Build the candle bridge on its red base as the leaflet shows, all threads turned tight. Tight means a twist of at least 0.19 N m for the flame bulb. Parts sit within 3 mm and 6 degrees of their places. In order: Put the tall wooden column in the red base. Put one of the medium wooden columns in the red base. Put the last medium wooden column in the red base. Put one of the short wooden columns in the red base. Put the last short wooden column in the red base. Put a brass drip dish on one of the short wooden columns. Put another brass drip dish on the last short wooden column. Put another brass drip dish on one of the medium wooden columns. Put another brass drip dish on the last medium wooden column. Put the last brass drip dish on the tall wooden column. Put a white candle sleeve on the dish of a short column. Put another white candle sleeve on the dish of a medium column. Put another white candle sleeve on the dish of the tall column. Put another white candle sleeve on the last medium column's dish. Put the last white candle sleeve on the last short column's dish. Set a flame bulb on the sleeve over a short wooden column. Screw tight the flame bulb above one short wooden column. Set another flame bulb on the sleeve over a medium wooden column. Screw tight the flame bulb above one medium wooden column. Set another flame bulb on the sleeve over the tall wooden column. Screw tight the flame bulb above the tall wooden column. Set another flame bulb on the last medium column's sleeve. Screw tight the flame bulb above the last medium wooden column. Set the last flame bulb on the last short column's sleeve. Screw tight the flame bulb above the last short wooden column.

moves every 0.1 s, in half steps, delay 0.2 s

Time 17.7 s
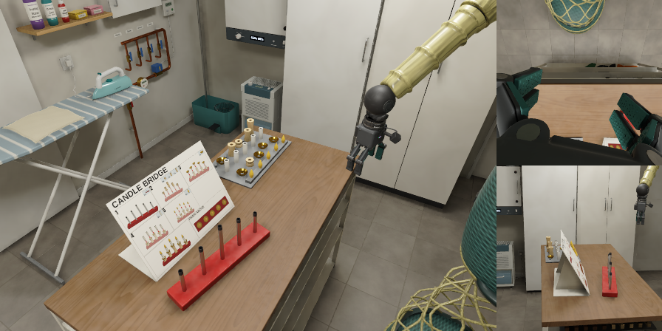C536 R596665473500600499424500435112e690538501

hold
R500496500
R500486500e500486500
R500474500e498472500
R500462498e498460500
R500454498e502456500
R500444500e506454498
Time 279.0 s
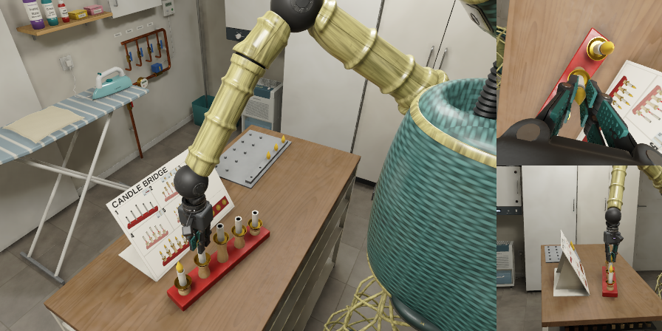C536 R463689416500600499412500547015e528539457

R500498500500502500515
hold
hold
R502498500
R502492500
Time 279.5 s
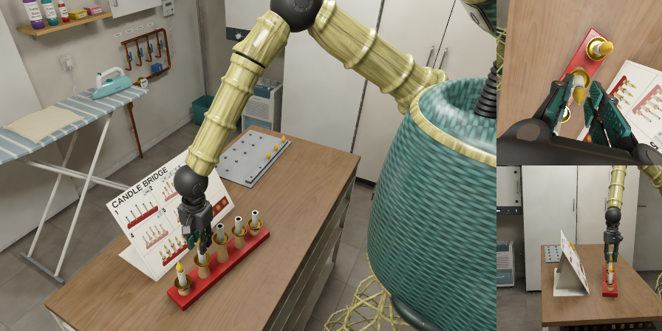C536 R463689416500600499412501547030e528539458

R500472498
R500452500
R502432502e529462516
R507430513500498500500e534462529
R515446541500494500500e535466545
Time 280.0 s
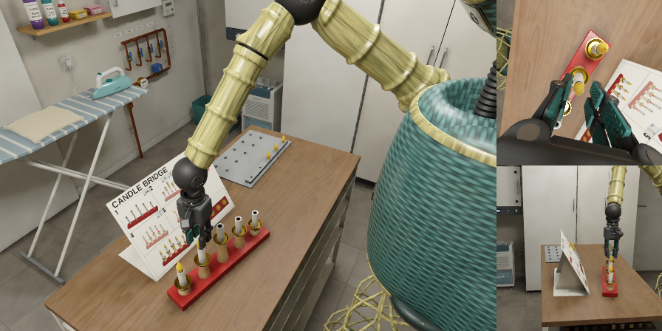C536 R464680416500600499412501548030e532533459

R525470568500486498500e531476561
R531486587500476498500e532484579
R533498591500468500500e529496587
R533506587502464500500e528502584
R532508581502462500500
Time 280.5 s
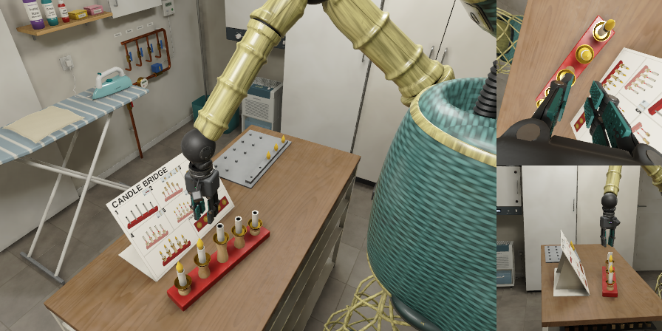C536 R470672434500600499405500532030e541527477

R530510579500462498500
R528510578500462498500e530514577
R530512579502462500500e532516577
R530512579502462500500
R530512577500462498500
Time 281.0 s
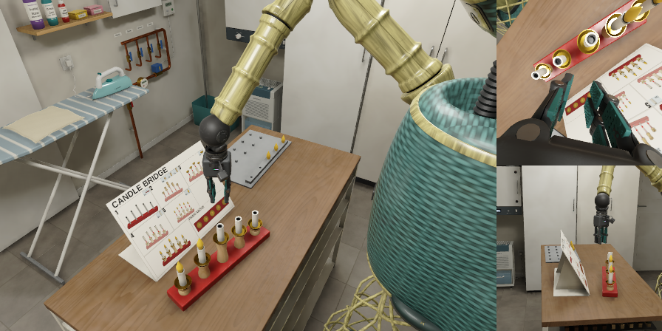C536 R479675455500600499400500496030e550530498

R530514579500462498500e538520573
R530514579502464500500e541522571
R530514579502464500500e543522570
R530514577500462500500e543522566
R530516579500462500500e545524566
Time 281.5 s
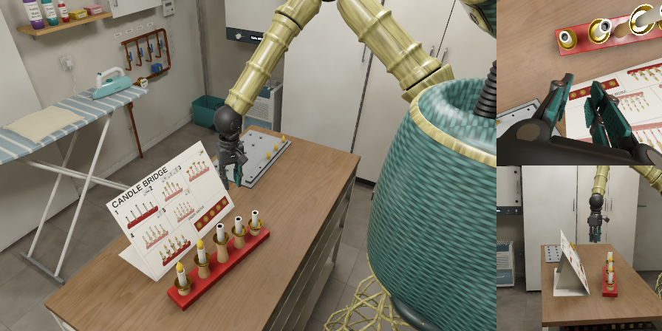C536 R487678476500600500407500462030e561535518

R530516577502462498500e545526562
R528516576502462498500e548528560
R528516576500464500500e552528558
R530516579500464500500e554528556
R530516579502462500500e554530554
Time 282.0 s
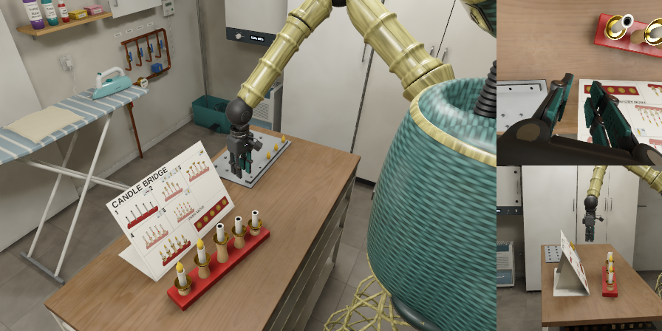C536 R495683497500600499427500432030e574543535

R530516577502462500500e552530550
R530518577500462498500e553530546
R528518578500462498500e551532542
R528516578502462500500e555532540
R530516577502464500500e555530538
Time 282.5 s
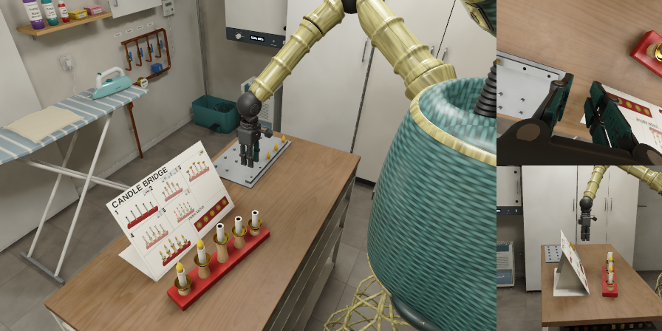C536 R504687519500600499455500411030e590551548

R530518577500464500500e551532536
R530518577500462500500e550532532
R530520575502462500500e550532530
R528520576502462498500e548534528
R528518576500462498500
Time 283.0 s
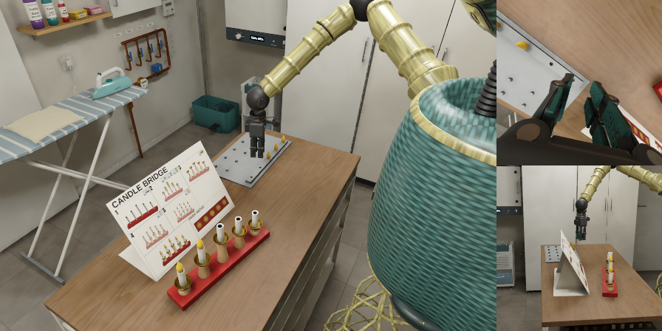C536 R512692539500600500489500401030e605560558

R530522577500462500500
R530524579500462500500e544534522
R532526581502466500500e542538521
R532530583502472500500e541538519
R528534574500480500500
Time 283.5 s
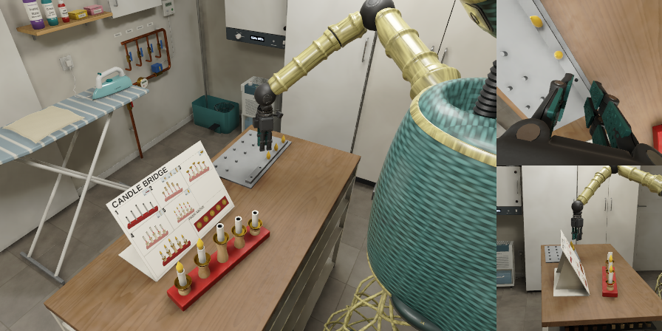C536 R520699561500600500523500403030e617570564

R520534552500488500500
R510524529
hold
R500500500
hold
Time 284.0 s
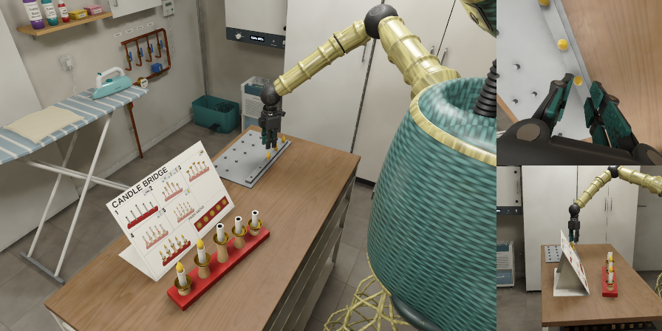C536 R525706573500600499533499406030e621576566

hold
R498518500
R496538500
R496558498e476532504
R498564498e474536504
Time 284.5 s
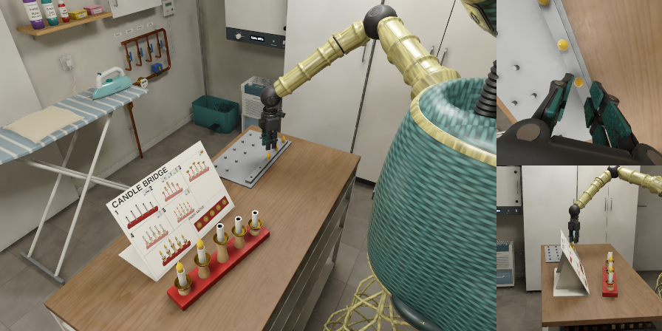C536 R525710573500600500533500406030e619578566

R502558498e476530502
R500540500e482520501
R500520498e492512501
hold
R500498498
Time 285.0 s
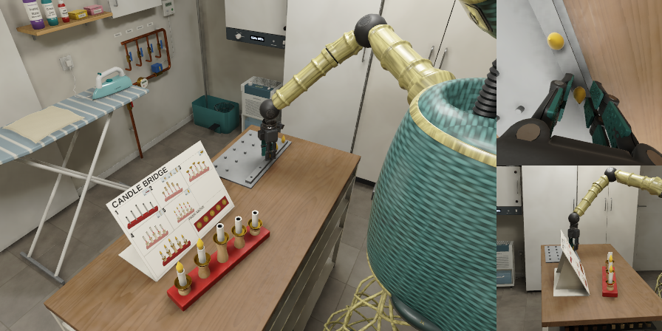C536 R525723573500600499533499406030e613585567

hold
R500498498500500500470
hold
hold
hold
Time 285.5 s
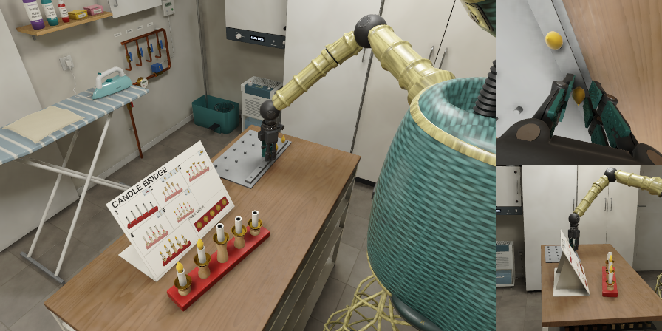C536 R525723573500600500533500406016e614584567

R500496500
R500480500
R498460496
R495442484502496500500e514468495
R490432469502490498500e516468495
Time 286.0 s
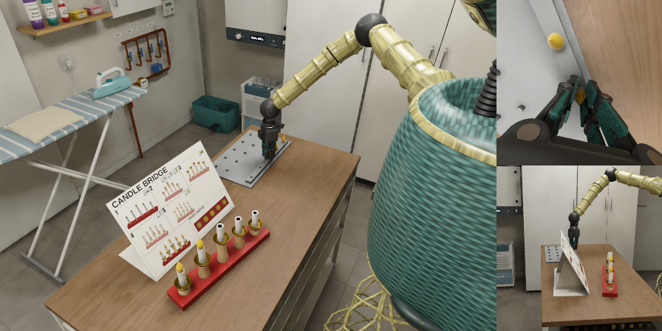C536 R525719573500600500533500406015e615582567

R482434444500474498500e505466492
R474444422498456498500e489466489
R469452407498440500500e479472488
R469460403498430500500e475478488
R469464403500424500500e469480488
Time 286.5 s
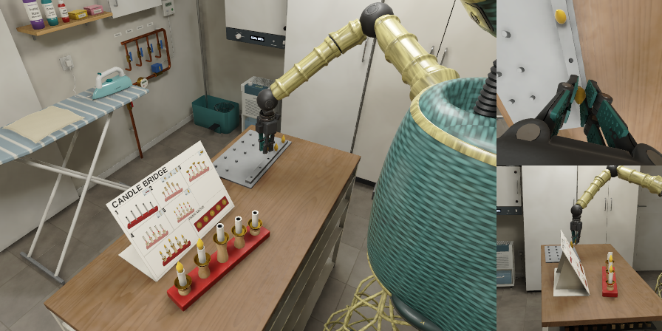C536 R519703557500600500561500421015e615573565

R470466401500424498500e463484487
R468468401498426498500e459484485
R468470399498424500500e455486482
R468470401498424500500e455486482
R468470399498424500500e449486480
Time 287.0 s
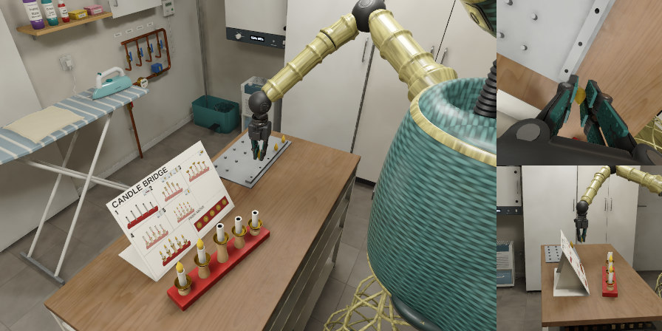C536 R511694531500600500598500480015e605568561

R470474401498426500500e448488478
R468474401500426500500e446490476
R468474399500424500500e444492474
R468472399498424500500e442492471
R470472399498424500500e442492469
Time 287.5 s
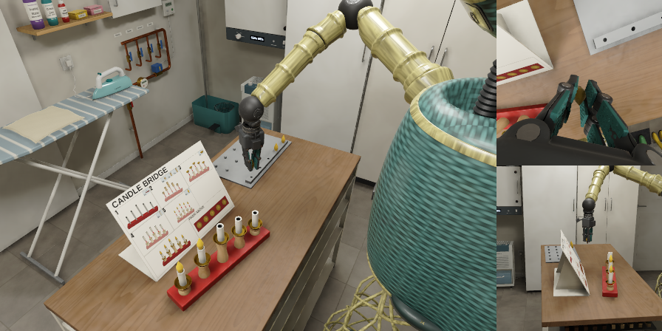C536 R502686504500600501587500549015e589564554

R470476399500424500500e438494467
R468478399500424500500e435498463
R468476401498426498500e437500461
R468476399498424498500e437502459
R468476399498424500500e437502457
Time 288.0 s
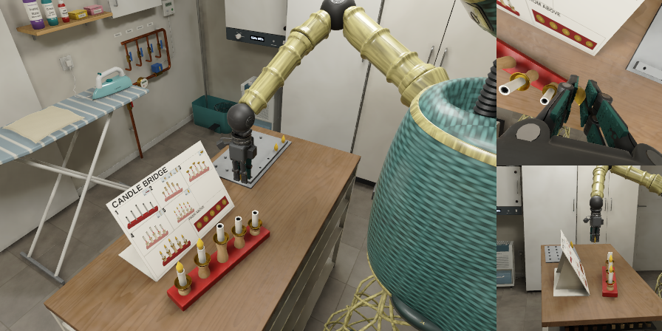C536 R493680478501600501534499594015e572562545

R470478399500424500500e435506455
R470480399500426500500e435510453
R468482399498426500500e438508449
R468484399498430500500e438510447
R469488403498444500500e440512445
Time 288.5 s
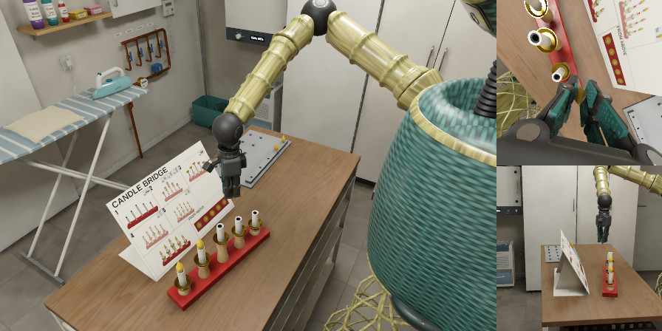C536 R484674450501600500464500593015e554564532

R471494409500460502500e444510446
R479506434500478502500
R489514459
R495510484
hold
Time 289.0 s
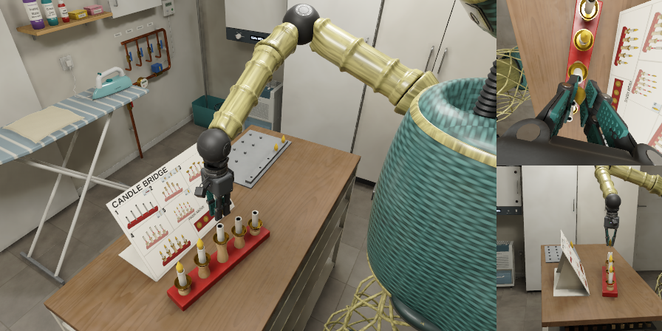C536 R478674430500600501437500577015e541566519

R500500502
hold
R500502500
R500512500498500500500
R500524502
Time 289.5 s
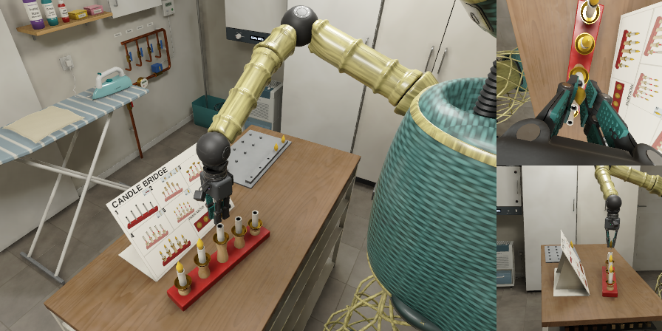C536 R477674430500600500437500578015e540567519

R500526502
R500520500
R500516498e496516504
R502514498500504500500e496514502
R500510500500528500500e498500498
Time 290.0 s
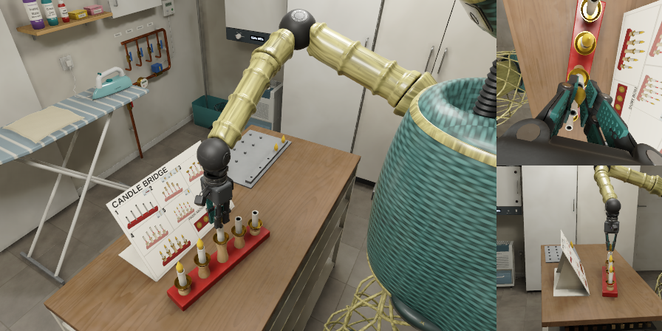C536 R477680430500600499437501578015e539570519

R502504500500556500500e499488492
R500504500500582500500
R500504500500598498500e499474484
R500504500500606500500
R502504500500608500500e498472480
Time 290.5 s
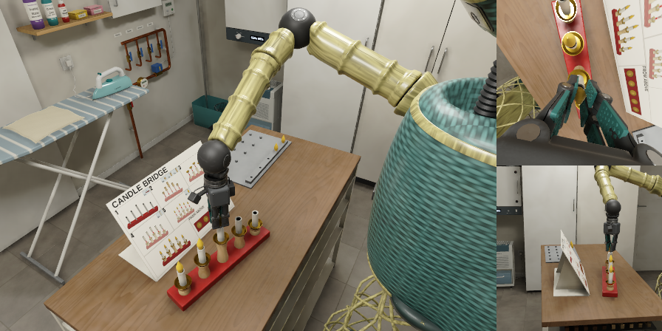C536 R477681430500600499489501599015e539566516

R500504500498608500500
R500504500498608500500
R500504500500610500500e498464470
R500504500500608498500
R500504500498608500500e498464468
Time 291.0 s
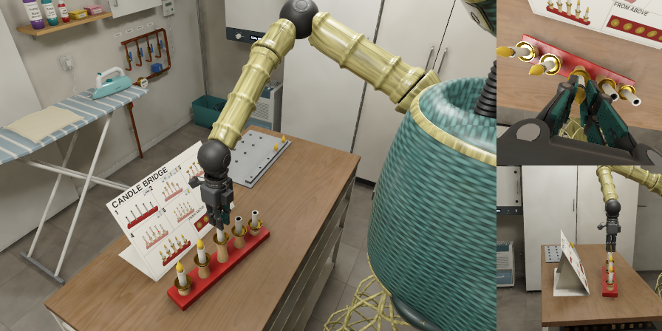C536 R477681430500600499577501564015e538557510

R500504500500608500500
R500504500500608498500e497458458
R500504500500608500500
R500504500500608500500e500456450
R500502500500608500500
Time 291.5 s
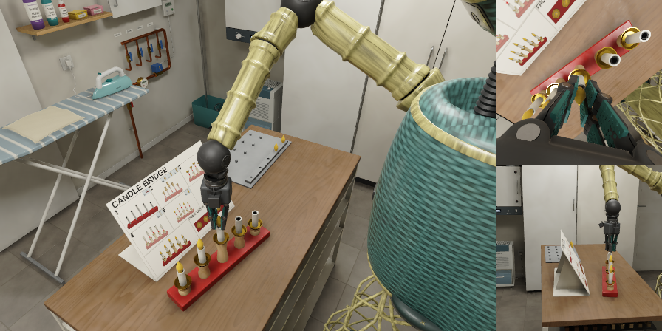C536 R477681430500600499595500470015e538546499

R500502500500608500500
R500502500500608500500e501458436
R500502500500608500500
R500502502498606500500
R500502502500606500500
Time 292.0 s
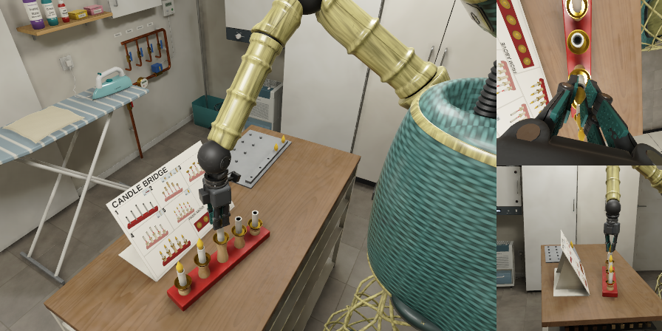C536 R477681430500600499526499403015e538534483

R500502500500608498500
R500502502500608498500e502472426
R500502502500606500500
R500502502500600500500
R500502502500594500500e502488450
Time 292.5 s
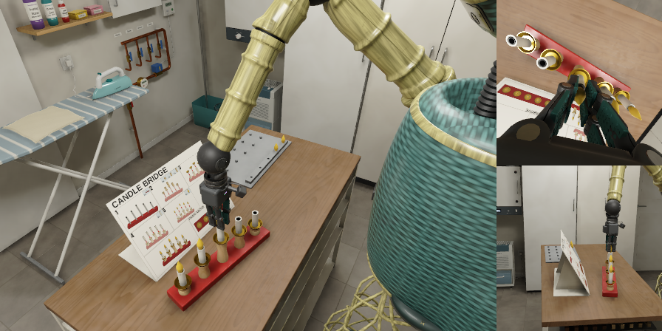C536 R477681430500600499432499426015e539525461

R500502502500594500500e501496484
R500502502498594500500e500500500
R500502502500588500500e500502504
R500502502500578500500e500502504
R500502502500558500500e500502504
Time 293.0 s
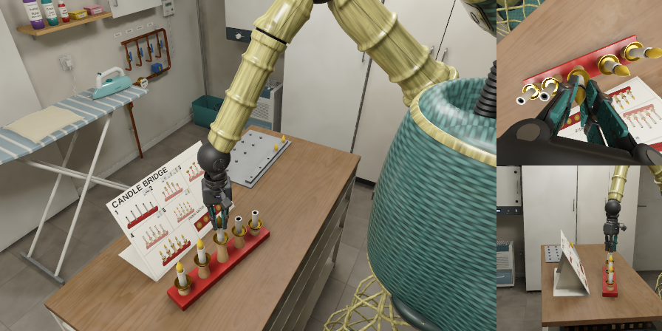C536 R477681430500600499400500496015e539524455

R500502502500530500500
hold
hold
R500502502500498500513
hold
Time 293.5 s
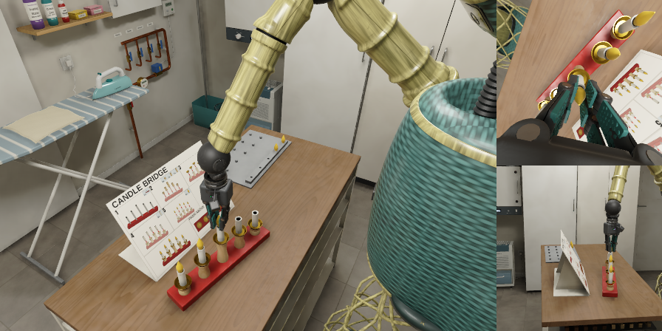C536 R477681430500600499405500531015e539524455

hold
hold
R502498498500496500500
R500498498500472500500
R500500500500444500500
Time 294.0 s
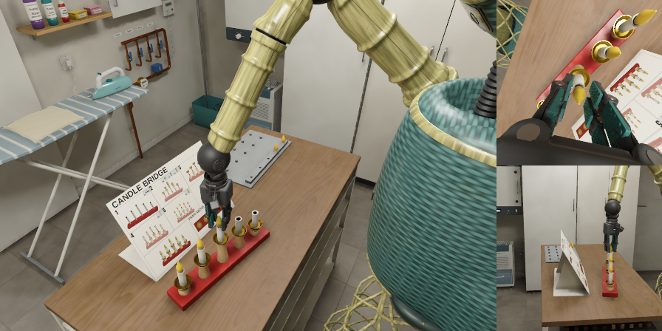C536 R477682430500600499404500529028e539524455

R500500502500418500500e495518566
R500500500500400500500
R500500500500392500500e495532586
R500500498500392500500
R500500500500392500500e498540582
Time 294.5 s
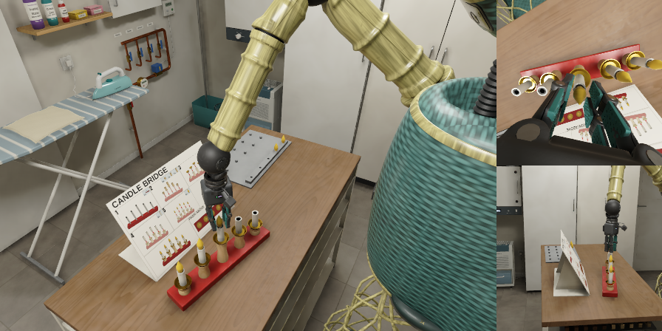C536 R477682430500600499411500454028e538529472

R500500500500390500500
R500500500500390500500e498548576
R500500500500392502500
R500502500500392500500e501548566
R500500498500390500500
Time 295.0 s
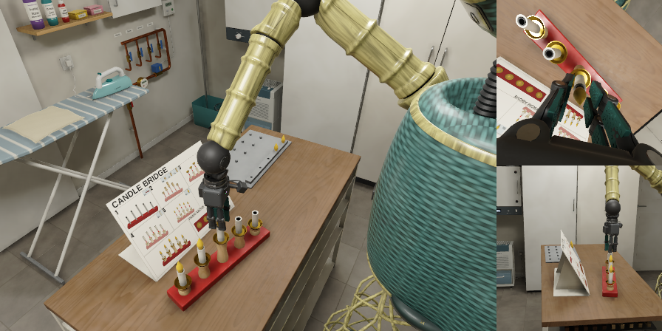C536 R477681430500600499493499400028e538540492

R500500498500392500500e500548554
R500500498500390500500
R502502498500390500500e501546544
R500500498500390500500
R500500500500392500500e501542536
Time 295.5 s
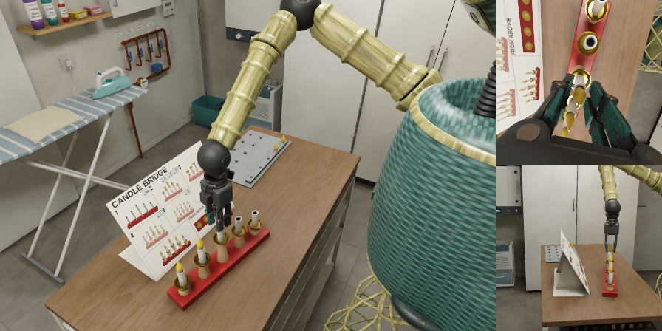C536 R477681430500600499582499442028e538553506

R500500500500394502500
R500500500500396502500e502538530
R500500500500398500500
R500500498500396500500e500536522
R500500498500396500500
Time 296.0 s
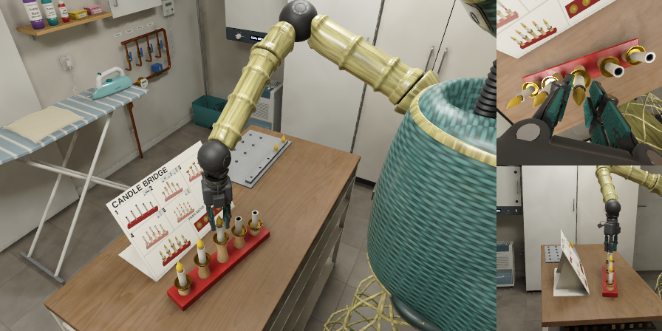C536 R477681430500600499593500536028e539563514

R502500498500396500500e502530520
R500500500500396500500e502534522
R500500500500394502500
R500500500500396502500e501522512
R500498498500402500500e501524512
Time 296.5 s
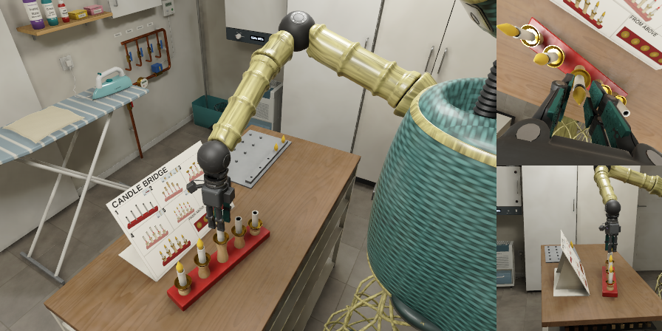C536 R477681430500600499522501598028e539571519

R500500498500416500500
R500500500500438500500e500516506
R500498500500470500500
hold
hold
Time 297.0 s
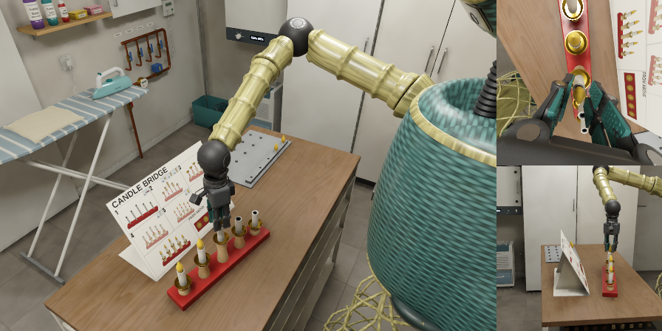C536 R477681430500600499458501591028e539576522

R500502498500500500472
hold
R500500500
hold
R500498500500504500500
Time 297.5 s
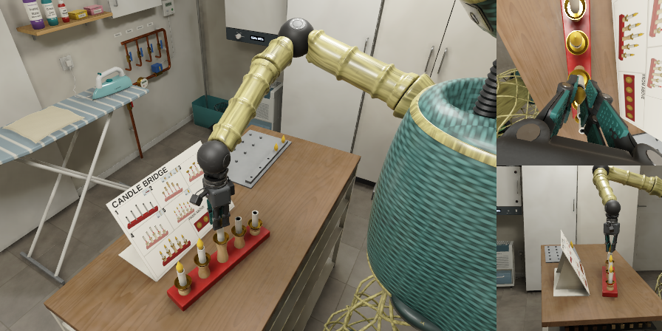C536 R477681430500600499458501591015e539576522

R500498500500526500500
R500498500500554500500e499486492
R500500500502580500500e499484492
R500500500500596500500
R500498500500602500500e499474486
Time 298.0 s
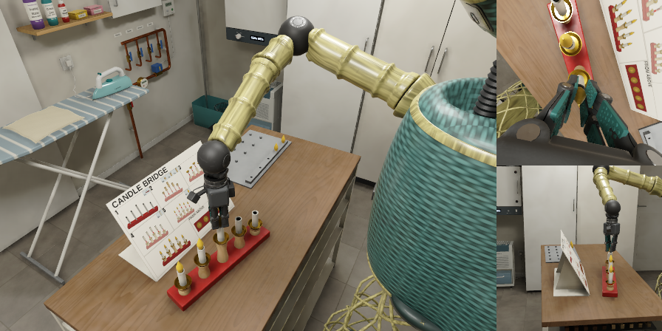C536 R477681430500600499493501600015e539574521

R500498500500604500500
R500498500500602498500e499474484
R500498500500604498500e499474484
R500498500500604500500e499472482
R500498500500604500500
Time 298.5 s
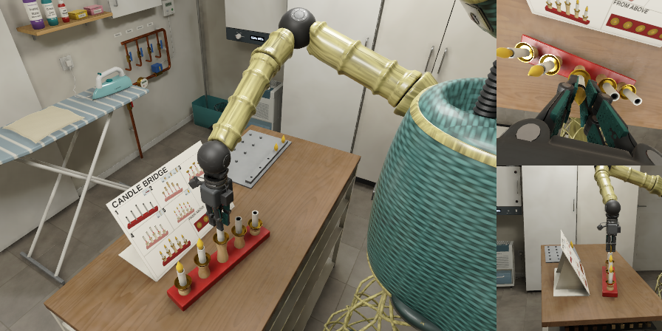C536 R477681430500600499578501563015e539566516

R500498500500604498500e498466476
R500498500500606498500e498468476
R500498500500608500500
R500498500500608500500e498462468
R500498500500608498500
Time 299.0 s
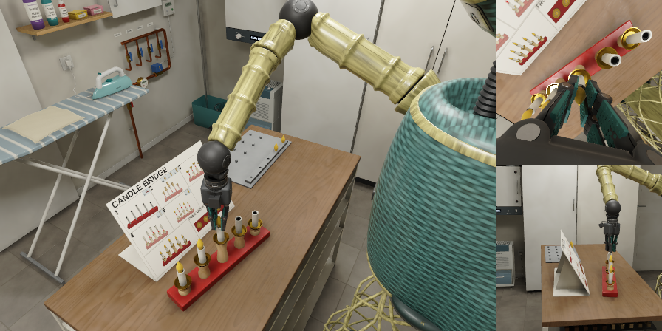C536 R477681430500600499595500470015e538557509

R500498500498608498500e501460464
R500498500500608500500e501458460
R500498500500608500500
R500498500498610500500e502454450
R500498500500610500500
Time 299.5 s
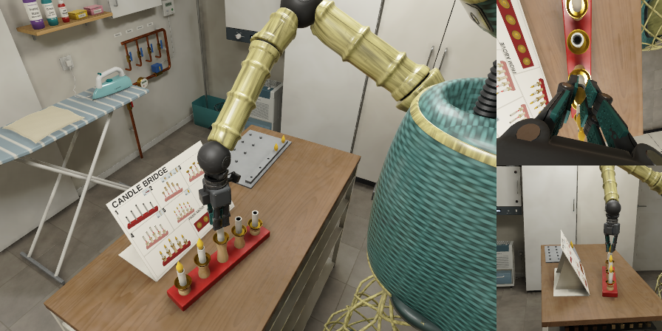C536 R477682430500600499525499403015e538546498

R500498500500608498500e501456440
R500498500500608498500
R500498502500608500500e503456432
R502498500500608500500
R500498500500608500500e506462426
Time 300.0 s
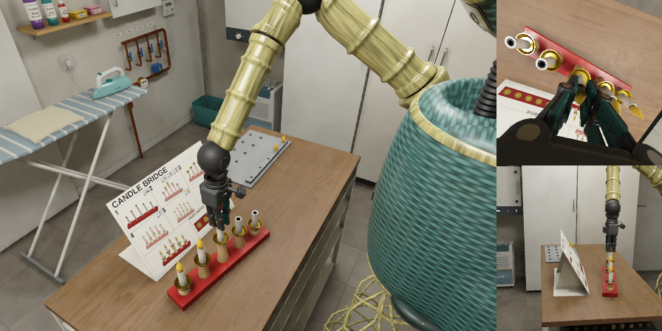C536 R477682430500600499431499428015e538533481

R500496502500608500500
R500496502500608500500
R502496500500608500500e506474422
R500496500500598500500
R500496502500584500500e503490466
